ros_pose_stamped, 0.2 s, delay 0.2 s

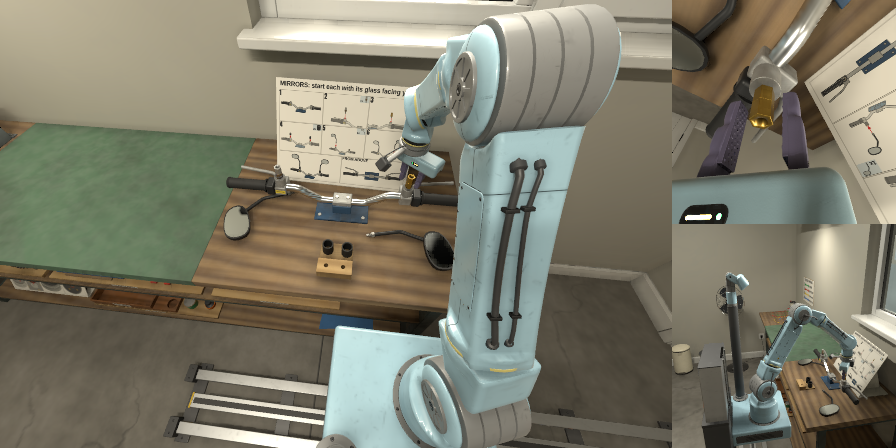R 537 75 155, 1 1 -100, 59 81 1, 35. Base. Camera 12 193 648, 58 7 -81, 12 -99 0
pose: {position: {x: 0.5372, y: 0.0755, z: 0.1546}, orientation: {x: 0.310, y: 0.951, z: 0.007, w: 0.001}}
gripper: {position: 0.0346}
base: {forward: 0.0000, left: 0.0000, turn_left: 0.000}

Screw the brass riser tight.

pose: {position: {x: 0.5215, y: 0.0780, z: 0.1549}, orientation: {x: -0.144, y: 0.990, z: 0.005, w: 0.002}}
base: {forward: 0.0000, left: 0.0001, turn_left: 0.000}
